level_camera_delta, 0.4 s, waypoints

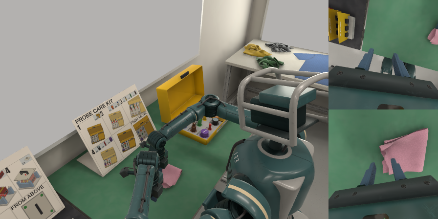R -30 896 809, -1 100 2, 50 -1 87, 40. L -50 781 574, -1 100 1, 52 0 86, 49. Base. Camera 1753, 0 56 83, 100 0 0

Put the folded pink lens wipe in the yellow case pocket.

R565487589500500499497 L500500500 B500500500
